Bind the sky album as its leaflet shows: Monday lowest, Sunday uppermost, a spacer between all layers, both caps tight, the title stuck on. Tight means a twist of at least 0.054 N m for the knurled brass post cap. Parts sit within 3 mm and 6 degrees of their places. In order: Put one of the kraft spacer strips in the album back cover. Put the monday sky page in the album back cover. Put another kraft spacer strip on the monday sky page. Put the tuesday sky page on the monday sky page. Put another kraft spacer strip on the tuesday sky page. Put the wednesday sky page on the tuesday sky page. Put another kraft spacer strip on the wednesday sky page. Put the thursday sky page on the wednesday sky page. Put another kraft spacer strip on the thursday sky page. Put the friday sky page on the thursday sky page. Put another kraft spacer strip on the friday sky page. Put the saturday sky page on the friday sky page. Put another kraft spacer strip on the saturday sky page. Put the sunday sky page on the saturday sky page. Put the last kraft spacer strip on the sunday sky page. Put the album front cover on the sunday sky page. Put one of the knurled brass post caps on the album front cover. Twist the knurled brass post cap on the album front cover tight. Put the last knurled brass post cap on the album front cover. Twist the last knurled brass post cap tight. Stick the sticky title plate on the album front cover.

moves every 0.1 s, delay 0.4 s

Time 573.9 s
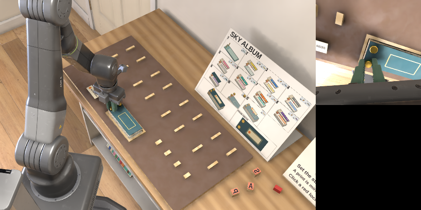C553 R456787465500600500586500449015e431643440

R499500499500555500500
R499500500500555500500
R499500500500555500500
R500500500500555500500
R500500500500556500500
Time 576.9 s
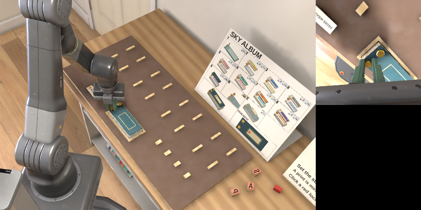C553 R456787464500600500600500493015e432643440

R499499500500477500500
R499499500500456500500
R500500499500447500500
R500500499501445500500
R500500499501445500500
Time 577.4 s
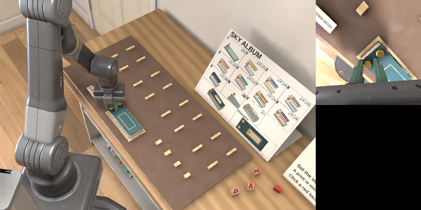C553 R457788465500600500600500500022e432643440

R500499500500445500500
R500499500500445500500
R499499499500445500500
R499500499500445500500
R499500499500444500500
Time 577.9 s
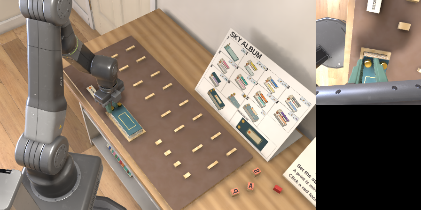C553 R457788465500600500545500589022e432643440

R500500500500445500500
R500499499500445500500
R500499499500445500500
R500500499501445500500
R500500500501445500500
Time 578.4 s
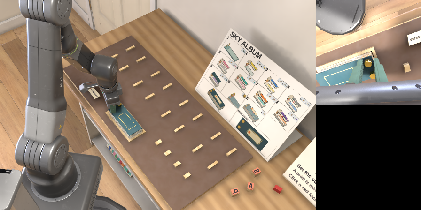C553 R456788464500600500455500589022e432643440

R499499499500445500500
R499499499500444499500
R500500500500444499500
R500500500500445500500
R500499499500445500500
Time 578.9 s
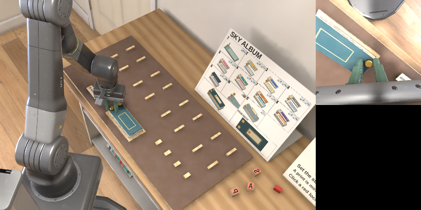C553 R456787464499600500400499497022e432643440

R500499499500445500500
R499500499500445500500
R499500500500445500500
R500499499500445500500
R500499499500445500500
